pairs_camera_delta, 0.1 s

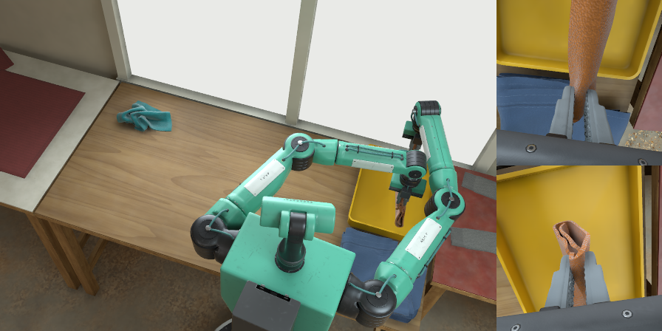R 621 -61 2015, 3 61 79, 94 24 -22, 12. L 536 123 1875, 3 61 79, 94 26 -23, 11. Base. Camera 1780, 3 -59 -81

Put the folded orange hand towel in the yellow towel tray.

R: position x=+2 y=+1 z=+1 rotation rx=+0.0 ry=-0.1 rz=+0.0 grip=-5 | L: position x=+1 y=+1 z=+1 rotation rx=+0.0 ry=-0.1 rz=+0.0 grip=-5 | base forward=+0 left=+0 turn_left=+0.0
